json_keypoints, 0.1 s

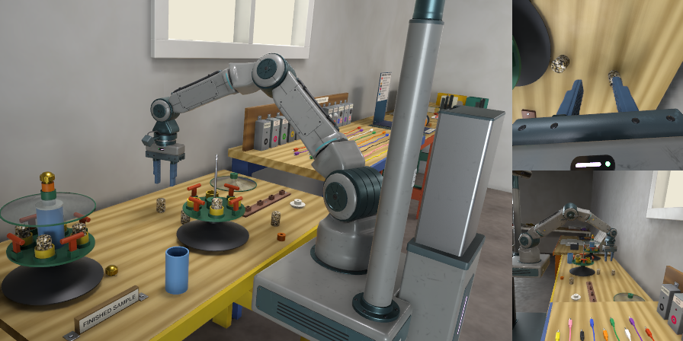R 672 14 124, 0 0 -100, 95 31 0, 42. Base. Camera -296 884 570, 56 -78 -29, -80 -60 7
{"arm": {"points": [672.5, 13.8, 244.2, 642.6, 4.2, 124.3, 701.4, 23.6, 124.1]}, "base": [0.0, 0.0, 0.000]}

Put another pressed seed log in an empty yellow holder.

{"arm": {"points": [708.2, -5.2, 211.1, 679.3, -14.8, 91.0, 738.0, 4.6, 91.2]}, "base": [0.1, 0.0, 0.000]}
